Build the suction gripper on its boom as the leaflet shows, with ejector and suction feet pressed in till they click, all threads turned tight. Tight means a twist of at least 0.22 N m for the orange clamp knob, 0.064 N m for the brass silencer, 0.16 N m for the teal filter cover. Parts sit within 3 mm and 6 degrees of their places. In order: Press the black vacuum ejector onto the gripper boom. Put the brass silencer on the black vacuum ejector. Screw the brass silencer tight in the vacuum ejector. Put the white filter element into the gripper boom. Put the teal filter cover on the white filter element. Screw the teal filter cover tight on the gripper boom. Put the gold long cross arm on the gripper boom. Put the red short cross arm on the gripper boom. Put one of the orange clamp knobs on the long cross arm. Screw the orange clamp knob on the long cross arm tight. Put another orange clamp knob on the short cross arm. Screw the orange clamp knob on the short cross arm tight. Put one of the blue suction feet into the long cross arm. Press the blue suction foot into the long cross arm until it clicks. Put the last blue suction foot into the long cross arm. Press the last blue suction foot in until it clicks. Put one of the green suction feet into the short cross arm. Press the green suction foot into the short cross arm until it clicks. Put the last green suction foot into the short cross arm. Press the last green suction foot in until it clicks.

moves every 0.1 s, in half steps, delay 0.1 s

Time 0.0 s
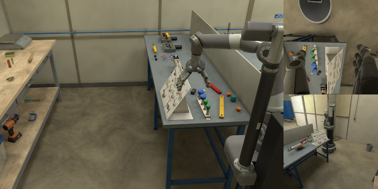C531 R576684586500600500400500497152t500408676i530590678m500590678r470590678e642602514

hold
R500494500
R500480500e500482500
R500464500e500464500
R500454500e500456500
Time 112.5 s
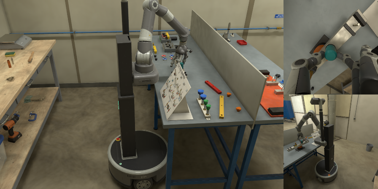C531 R585728770500600500425500433034t500470676i530602674m500528678r470597676e514597739

R498498498500496500500t500497500m500502500
R500500500500468500500t500497500m500503500
R500500500500438500500t500493500i500506496m500507500r500508496
R500500500500424500500t500493500i500514491m500507500r500516490
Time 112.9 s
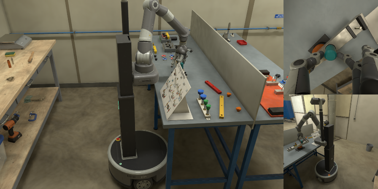C531 R585728769500600500444500417043t500466676i530604673m500532678r470600674e516596737

R500500500500428500500t500505500i500520484m500496500r500525483
R500500500500456500500t500506500i500516487
R500500500502484500500t500502500m500498500
Rt500509498i500500501m500488497r500500499
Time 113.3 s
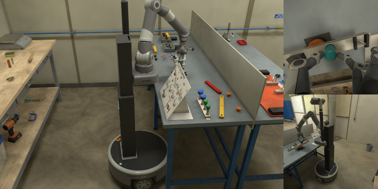C531 R585728769500600500477500403039t500467676i530623658m500530678r470623659e518595735

Rt500516495i500494505m500477492r500496503
Rt500522493i500493506m500469488r500493506
Ri500492506r500494505
R500498500500508500500t500521493i500492506m500470488r500495504
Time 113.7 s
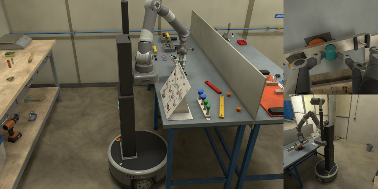C531 R585728769500600500476500403034t500470675i530618663m500527677r470615665e518595735

R500498500500540500500i500492506r500495503
R500498500500574500500i500492505r500496503
R500498500500578500500i500492505r500498501
R500498500500564500500i500492505
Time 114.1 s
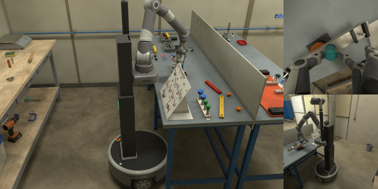C531 R585728769500600500437500422033t500471675i530607670m500527677r470607671e515596738

R500498500500536500500i500492505r500501499
hold
hold
hold
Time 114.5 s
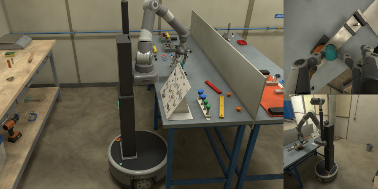C531 R585728770500600500425500433033t500471675i530599675m500527677r470603673e515597739

hold
Rt500510497m500484495r500503498
Rt500499500m500499500r500501500
Rt500498500m500501500
R498498498500494500500t500497500m500502500
R498500498500468500500t500497500m500503500r500500501
R500500500500438500500t500493500i500508496m500507500r500506496
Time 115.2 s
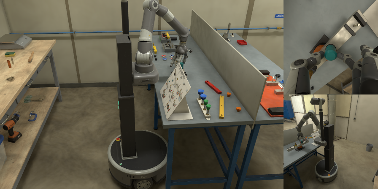C531 R585728769500600500427500432038t500468676i530599675m500529678r470603673e515596738

R500500500500424500500t500493500i500514491r500512492
R500500500500428500500t500504500i500523483m500496500r500520484
R500500500500456500500t500509500i500517486m500491500
R500498500500486500500t500503500i500514489m500497500r500512490
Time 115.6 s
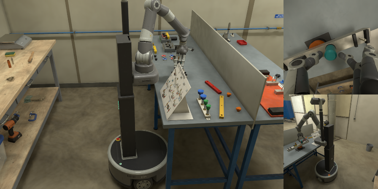C531 R585728769499600500470500405048t500463676i530610669m500534678r470612667e517595735

Rt500509498i500506495m500487497r500505496
Rt500516495i500499500m500476491r500499500
Rt500521493i500494505m500470488r500495504
Ri500493506r500492506
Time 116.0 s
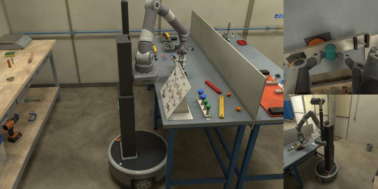C531 R585728769499600500476500403034t500470675i530617663m500527677r470618662e518595735

R500500498500506500500t500521493i500495504m500470488r500492506
R500498498500540500500t500520493i500495503r500492505
R500498498500574500500r500492505
R500500500500578500500i500497502r500492505
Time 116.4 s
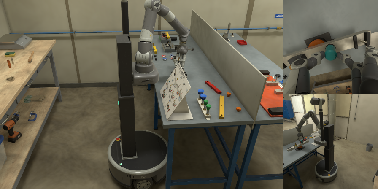C531 R585728769499600500457500410033t500470675i530609669m500527677r470609669e516596736

R500498498500564500500i500494504r500492505
R500498498500536500500
Ri500497502
hold
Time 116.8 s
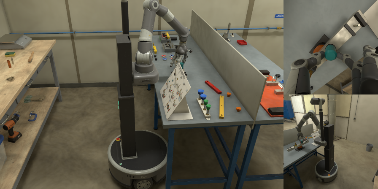C531 R585728770500600500426500433033t500470675i530604673m500527677r470601674e515596738

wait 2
Rt500510497m500484495
Rt500499500m500499500
Rt500498500m500501500
R500500498500496500500t500498500m500502500
R500500500500468500500t500497500m500503500
R500500500500436500500t500494500i500506496m500507500r500507496
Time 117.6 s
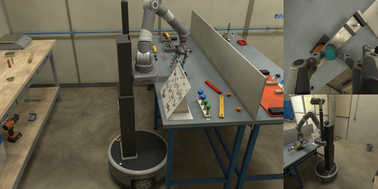C531 R585728769500600500429500430038t500467675i530605672m500529677r470600675e515596738

R500498498500424498500t500493500i500510493m500507500r500514491
R500498500500428500500t500504501i500519485m500496501r500524483
R498500500500456500500t500509500
R500500500500486500500t500502500i500510492m500497500r500510491
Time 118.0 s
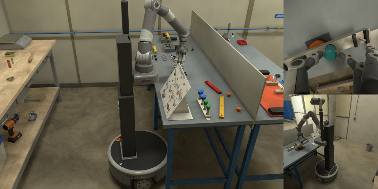C531 R585728769500600500474500403044t500465676i530618663m500532678r470619662e518595734

R500500500t500510498i500499501m500486496r500501499
Rt500516495i500493506m500476491r500496503
Rt500522493m500469488r500494505
Ri500492506r500493505
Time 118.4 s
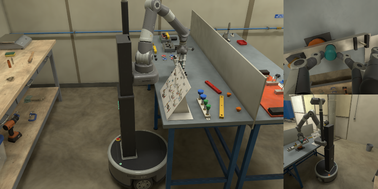C531 R585728769500600500476500403034t500469675i530619662m500527677r470617664e518595734

R500498500500506500500t500521493i500492506m500469488r500495504
R500498500500540500500i500492506r500496503
R500498500500574500500i500492505r500494504
R500498500500578500500i500493504r500497502
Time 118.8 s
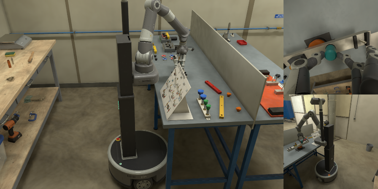C531 R585728769500600500457500410033t500470675i530610669m500527677r470611668e517596736

R500498500500564500500
R500498500500536500500i500494503m500470488r500498501
R500498500500514500500i500494503
Ri500494503
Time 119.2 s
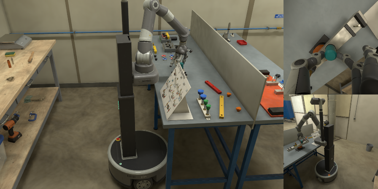C531 R585728769500600500427500432033t500470675i530602673m500526677r470606671e515596738

Ri500494503r500497502
hold
hold
Ri500498501r500500499
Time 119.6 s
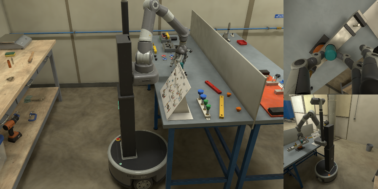C531 R585728769499600500427500432033t500470675i530596676m500527677r470603673e515596738

hold
R502498498i500499500r500499500
Rr500495502
Rr500494503
hold
